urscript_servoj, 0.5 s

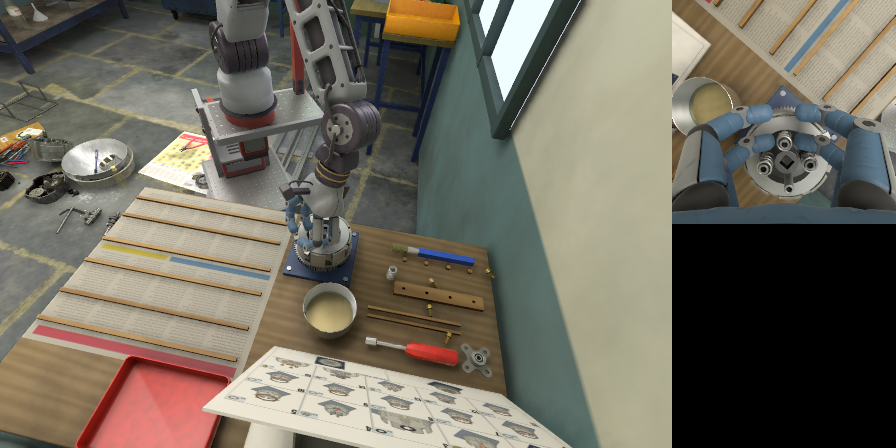R joints -6 33 104 -31 46 -158, 849 -39 97, 5 -37 -93, -99 -10 -1, 21, tips 18 -18 131, 18 19 130, -18 19 131, -18 -19 131. Torso joints 391. Camera 1223 -175 626, -56 31 -77, 43 90 5
servoj([-0.0962, 0.5843, 1.8207, -0.5419, 0.7983, -2.7529])
rq_move(212)
set_thumb([0.018, -0.018, 0.131])
set_index([0.018, 0.019, 0.130])
set_middle([-0.018, 0.019, 0.131])
set_ring([-0.018, -0.019, 0.131])
set_torso([0.391])

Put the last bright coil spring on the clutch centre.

servoj([-0.0876, 0.5807, 1.7007, -0.3386, 0.9265, -2.5287])
rq_move(208)
set_thumb([0.018, -0.019, 0.131])
set_middle([-0.018, 0.020, 0.131])
